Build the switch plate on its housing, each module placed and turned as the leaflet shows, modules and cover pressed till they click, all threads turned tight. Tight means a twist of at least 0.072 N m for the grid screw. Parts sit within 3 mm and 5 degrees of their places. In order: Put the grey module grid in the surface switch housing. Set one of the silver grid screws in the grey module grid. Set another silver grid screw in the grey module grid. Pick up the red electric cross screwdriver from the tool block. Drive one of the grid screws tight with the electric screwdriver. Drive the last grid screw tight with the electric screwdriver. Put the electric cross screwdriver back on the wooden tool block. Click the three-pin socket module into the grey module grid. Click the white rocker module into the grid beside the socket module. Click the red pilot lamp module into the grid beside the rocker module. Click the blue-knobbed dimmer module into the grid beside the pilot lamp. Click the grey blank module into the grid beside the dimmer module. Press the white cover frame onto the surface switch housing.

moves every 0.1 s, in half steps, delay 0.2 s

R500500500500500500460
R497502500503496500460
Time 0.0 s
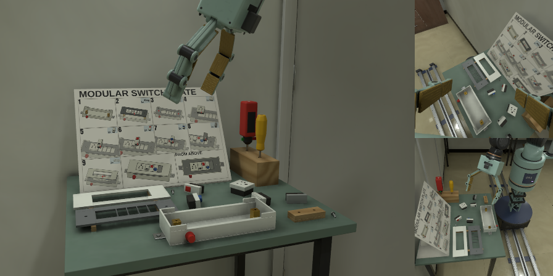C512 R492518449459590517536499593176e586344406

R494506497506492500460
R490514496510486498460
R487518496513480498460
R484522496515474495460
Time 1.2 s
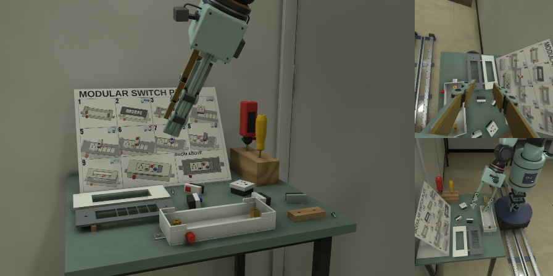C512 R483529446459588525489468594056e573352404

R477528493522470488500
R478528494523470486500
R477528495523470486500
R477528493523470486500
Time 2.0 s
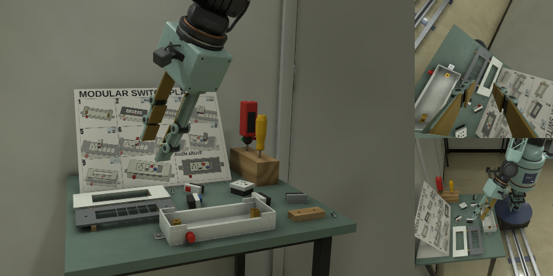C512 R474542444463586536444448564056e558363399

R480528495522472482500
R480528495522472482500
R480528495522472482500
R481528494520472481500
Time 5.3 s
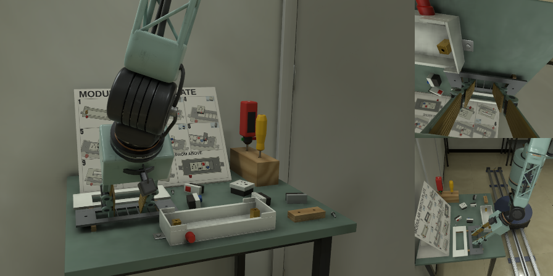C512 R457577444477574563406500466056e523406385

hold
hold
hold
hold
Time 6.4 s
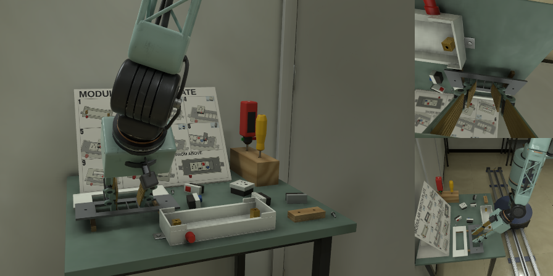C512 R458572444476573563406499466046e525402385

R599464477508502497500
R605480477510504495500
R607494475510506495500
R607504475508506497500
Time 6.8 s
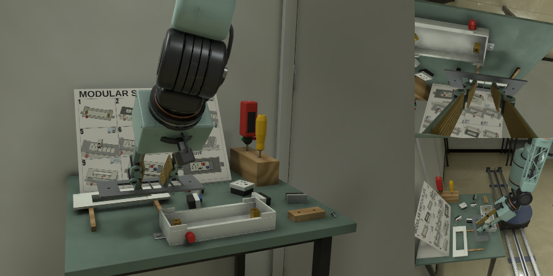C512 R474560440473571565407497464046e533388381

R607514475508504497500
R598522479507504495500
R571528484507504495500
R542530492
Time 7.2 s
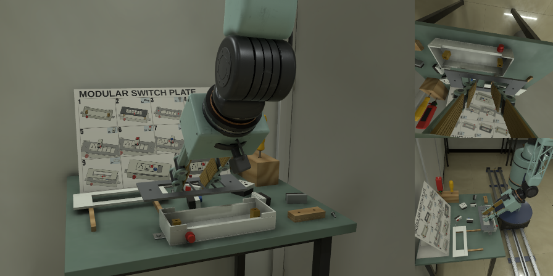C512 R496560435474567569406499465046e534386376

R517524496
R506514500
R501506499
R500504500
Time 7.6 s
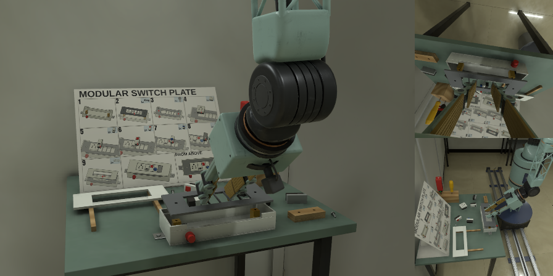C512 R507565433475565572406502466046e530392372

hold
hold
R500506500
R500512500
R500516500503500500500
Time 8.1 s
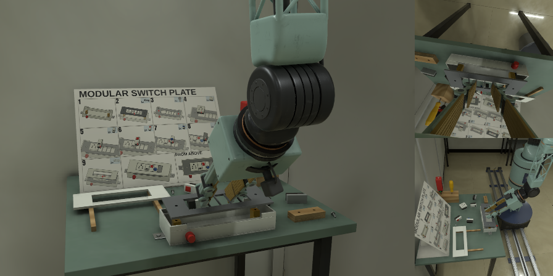C512 R507566432476566571406502466046e530392372

R500514500
R497510497
R494506497
R496504499499500501500
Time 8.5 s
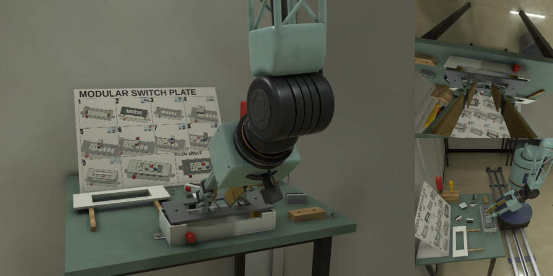C512 R507569432476565572406503467046e527396372

R499508499496500504500
R501508496
R502504491
R501502496494500497500
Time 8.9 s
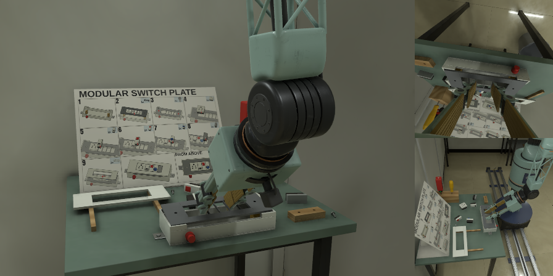C512 R506570432475566571406501466046e527397372

R500506497487500496500
R500506500483500495500
R500506500486500495500
R500504500491500498500
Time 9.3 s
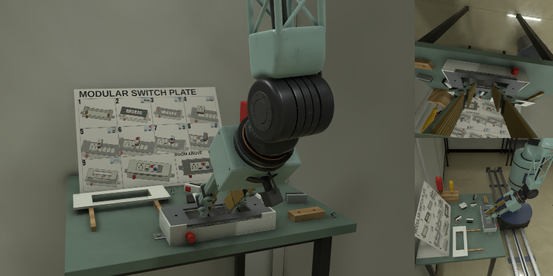C512 R507571432476569569406501466047e528395374

R500506500
hold
hold
hold
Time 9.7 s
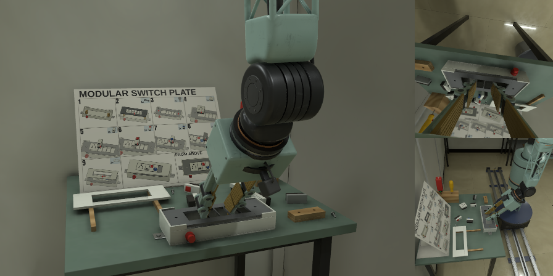C512 R506573432477574563406500466046e530392378

R500500500500500500510
R500500500500500500509
hold
hold
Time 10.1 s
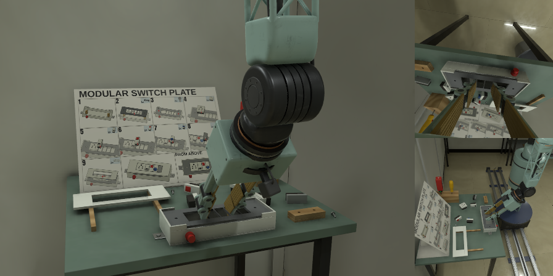C512 R507573432477574563406500466046e530392378

hold
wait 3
R501490499
R501478496500498500500
R507470495500490497500
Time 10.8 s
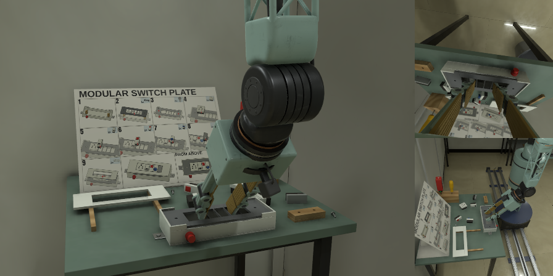C512 R507573432477574563406500466056e530392378

R511468497498482493500
R519474503497474486500
R526482507498468482461
R529488510496466480500
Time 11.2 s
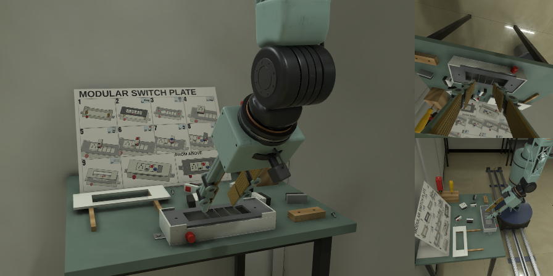C512 R508567431474575561409503458056e534386379

R532490510496466480500
R532490513496466480500
R532492513496464480500
R535492513496466480500
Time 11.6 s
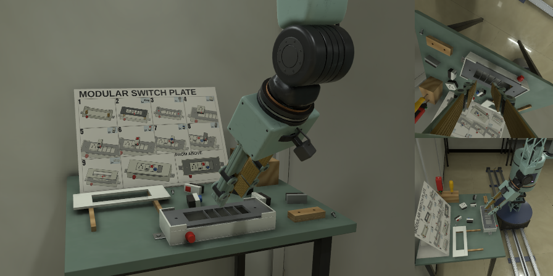C512 R515564433471580553424515437040e541379387

R535492513496466480500
R535494513495466482500
R535494513496464483500
R537496513496464483500
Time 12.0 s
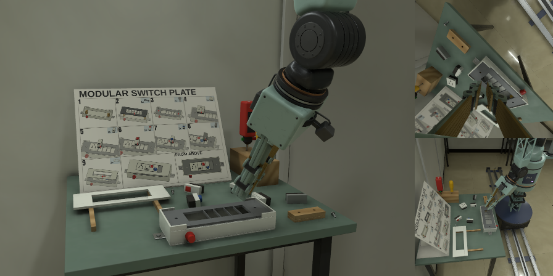C512 R522562436470585544446523419017e548373397

R537496513496464483500
R536496514496464483500
R536496514499464483500
R537498513499464483500
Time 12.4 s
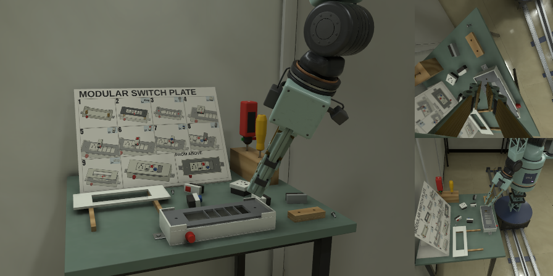C512 R529561438470589535472527408017e555369407

R537498513498464485500
R537498515498464485500
R536498514499464486500
R536498514499464486500
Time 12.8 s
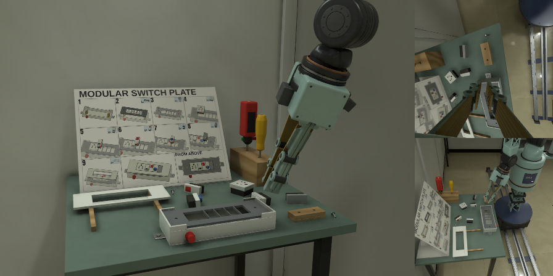C512 R537561441473592527501528404017e562365416

R536500514498464487500
R536500514498464487500
R536500514501462487500
R536500514501462487500
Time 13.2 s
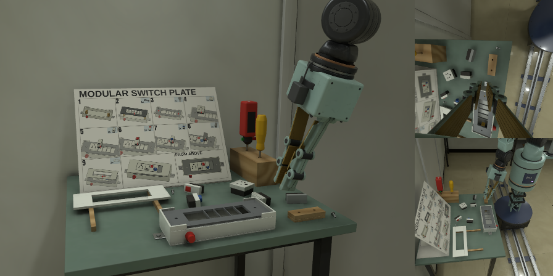C512 R545561444475595519529526408017e569363424

R537502513501464487500
R535502513500464489500
R535502513500462489500
R536502514502462489500
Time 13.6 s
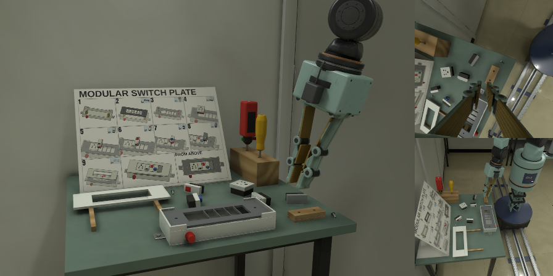C512 R553561447479597514556524421017e576361431

R535504513502462489500
R535506513501462490500
R535506513501462490500
R536506511501462490500
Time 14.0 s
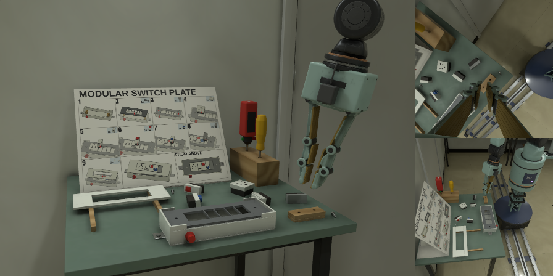C512 R560561450482598509578519440017e580361436

R533508511501462490500
R533512514500462492500
R530514511500462492500
R527516512500462492500
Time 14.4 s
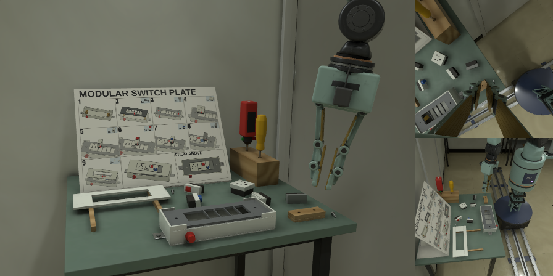C512 R567563452486599505593514465017e584361442

R524520509500464492500
R516522506500470494500
R507522504498476496500
R501514501500486497500
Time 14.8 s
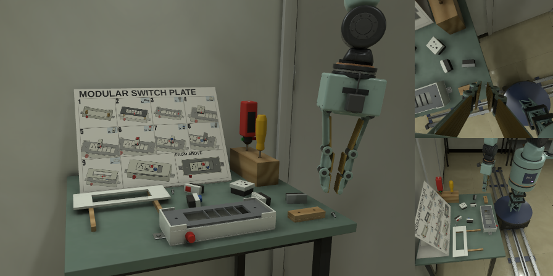C512 R573567454491600501599510492017e586364448

R500508503
R500504500
R499502501500500500500
hold
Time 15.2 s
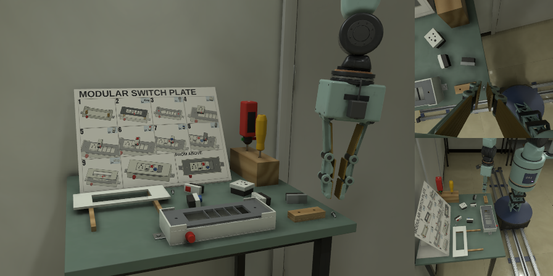C512 R574570454492600500600508500017e584368451

hold
R501514499
R500530497
R499540499
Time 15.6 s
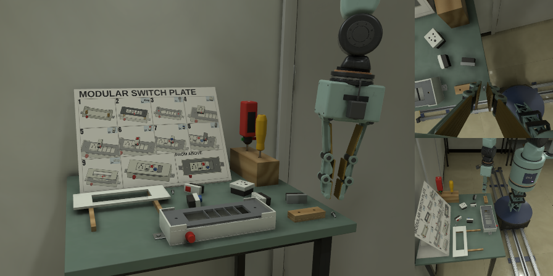C512 R573570455492600500600508500017e584368451

R497536500500498500500
R500528500
R500518500
R500508500
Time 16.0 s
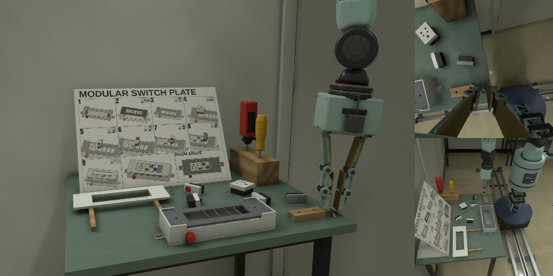C512 R573578454492600500600508501017e579375455

hold
hold
R500502500500500500483
hold
hold
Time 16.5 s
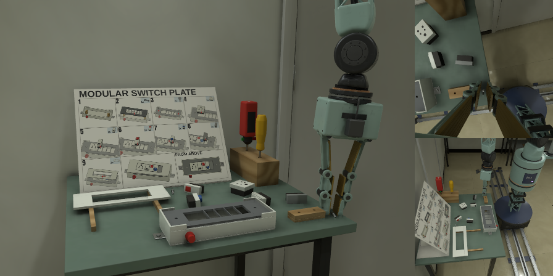C512 R573580454492600500600508501017e578377457

hold
hold
hold
R499490501501502501500
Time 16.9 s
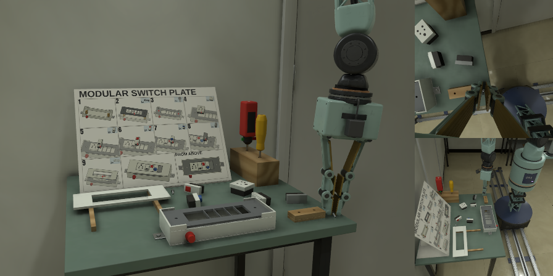C512 R573580454492600500600508501008e578377457

R497480500504502501500
R490470496508504500500
R480470492513506498500
R470470489515508498500
R465474487518508498500
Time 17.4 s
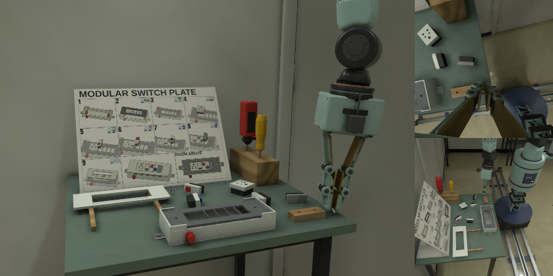C512 R572576454491600503600509500008e578374453

R463478485518506498500
R461480483523504499500
R458480483527504497500
R457482482531504499500
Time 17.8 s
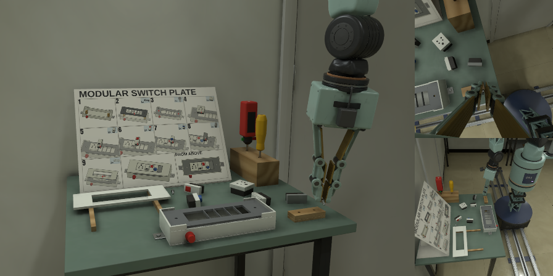C512 R565570451493599514600508495008e572369439

R457484482532500497500
R457486482535498497500
R455486484538498497500
R455486484541498497500
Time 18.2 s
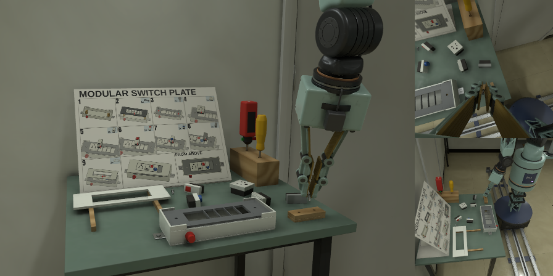C512 R557566448494594533600508495008e561369420

R455488484542496495500
R457490482544494497500
R458492483544494497500
R457494485544492499500
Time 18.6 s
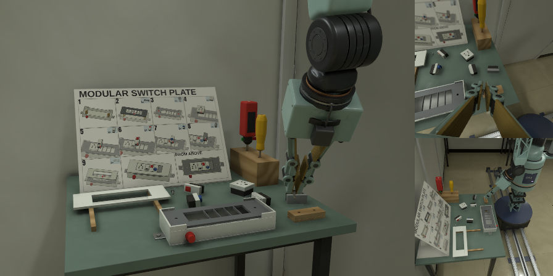C512 R548563445495583556600506499008e546375399

R457496485545492501500
R458498483544492502500
R458502483545492504500
R460506485545492504500
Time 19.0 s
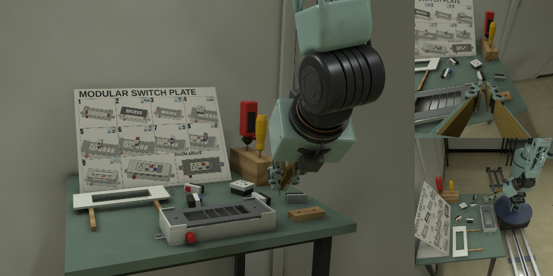C512 R539562441493564576600503506008e531390378

R463512485544490505500
R467518486543490504500
R476524491538490505500
R484526494531492504500
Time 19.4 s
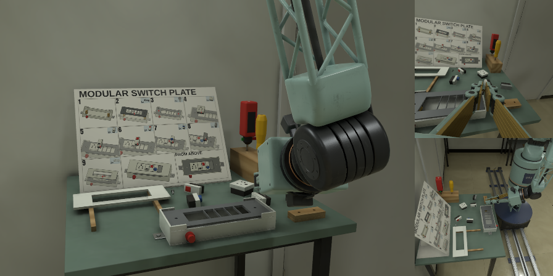C512 R531562438489539591599502511008e519413360

R491524498520494502500
R497516500
hold
hold
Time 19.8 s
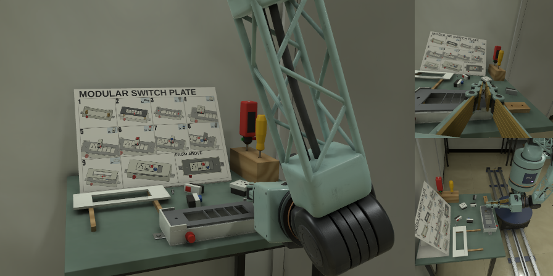C512 R528566436484519597599501516008e510437351

hold
R499504501499500504500
R499508501498500509500
R500510500499500507500
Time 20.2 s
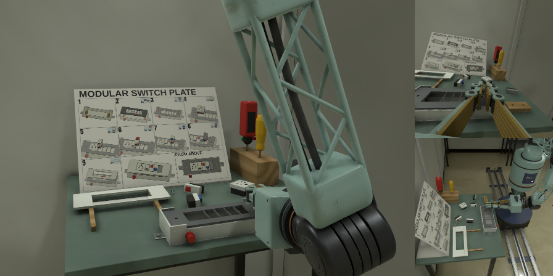C512 R528567437483518597599501517008e510438351

R500508500
R500508500
R500508500
R500506500
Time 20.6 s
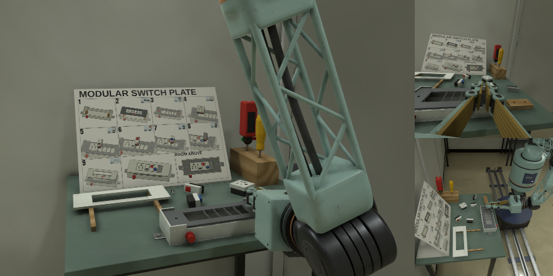C512 R528569437483518597598505517008e509440352

hold
hold
hold
R500504500
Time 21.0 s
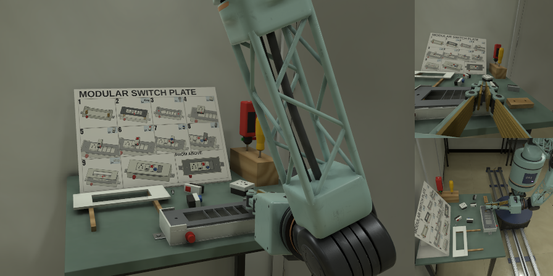C512 R528570437483518597598505517008e509442352

R500508500
R500508500
R500508500
hold
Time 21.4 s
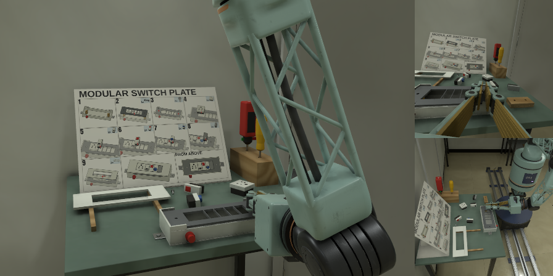C512 R528571437483518597599505516008e509442352

hold
R500504500497500500510
R500504500497500500508
hold
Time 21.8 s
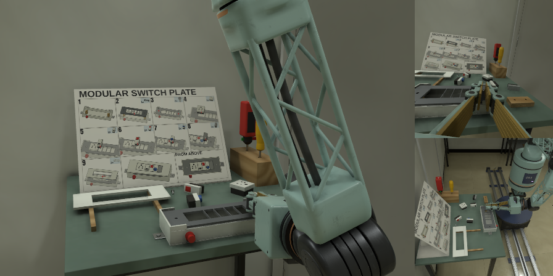C512 R528572437483518597598505517008e509444352

hold
hold
R500502500500500500500
hold
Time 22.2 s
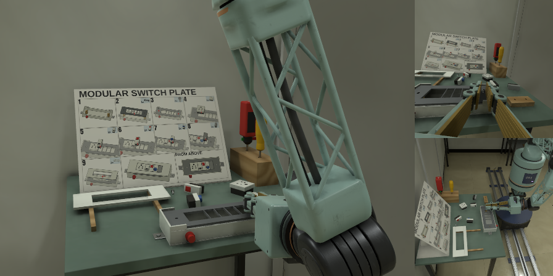C512 R528572437483518597598505517016e509443352

hold
hold
hold
R501492501
R497480503497500500500
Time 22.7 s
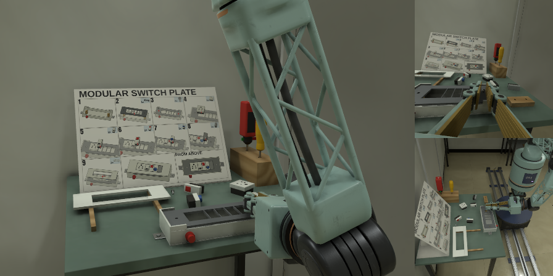C512 R528572437483518597598505517016e509444352

R488470513484496499500
R478468524471492496497
R470472535463492496500
R461480540460492499500
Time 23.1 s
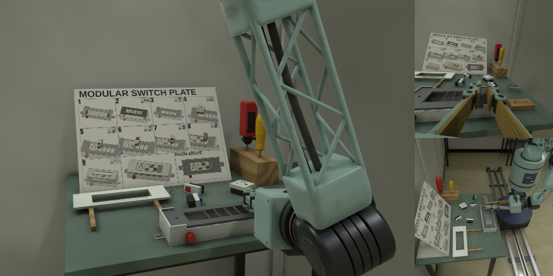C512 R527569437482519596598505517016e510436354

R458486546458492502500
R457488547456490501500
R454490547456490503500
R453492549456488503500
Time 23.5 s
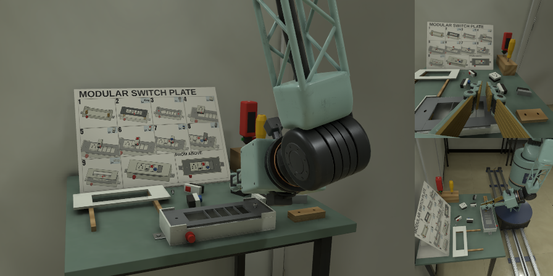C512 R519564446477545586597510521013e520409374

R450492552455488505500
R450492555455486505500
R447492555455486505500
R446494556456484503500
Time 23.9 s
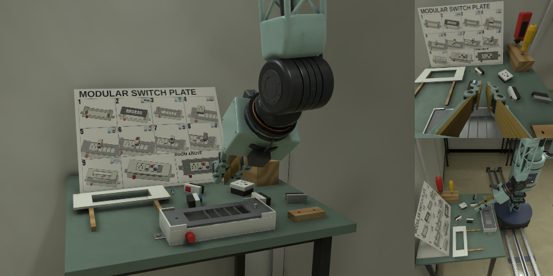C512 R509563456472567569596517523013e536388398

R445496558456484501500
R445498560456484498500
R442500563457486493500
R445502560460488490500
